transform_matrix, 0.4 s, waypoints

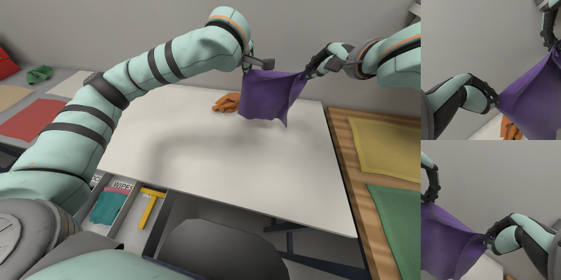R 579 -135 1089, 34 30 -89, 93 0 36, 0, tips 14 37 102, 18 48 105, 3 46 103. L 582 30 1084, 36 -17 -92, -93 0 -36, 0, tips 15 -38 102, 19 -49 106, 3 -46 103. Base. Head 15 45. Camera 163 20 1310, 54 18 -82, 25 -97 -5
right matrix: -0.108 0.933 0.344 0.579 0.955 0.002 0.296 -0.135 0.275 0.361 -0.891 1.089; gripper: 0.000; thumb: 0.014 0.037 0.102; index: 0.018 0.048 0.105; middle: 0.003 0.046 0.103
left matrix: -0.068 -0.931 0.358 0.582 -0.985 0.005 -0.174 0.030 0.161 -0.364 -0.917 1.084; gripper: 0.000; thumb: 0.015 -0.038 0.102; index: 0.019 -0.049 0.106; middle: 0.003 -0.046 0.103
base: 0.000 0.000 0.000
head: 0.262 0.787

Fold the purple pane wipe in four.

right matrix: -0.112 0.927 0.357 0.579 0.952 -0.003 0.308 -0.128 0.286 0.374 -0.882 1.107; thumb: 0.015 0.047 0.098; index: 0.017 0.039 0.101
left matrix: -0.068 -0.928 0.367 0.580 -0.985 0.004 -0.172 0.040 0.158 -0.373 -0.914 1.107; thumb: 0.014 -0.047 0.099; index: 0.017 -0.038 0.101; middle: 0.003 -0.044 0.102
base: 0.001 0.000 0.000
head: 0.260 0.789
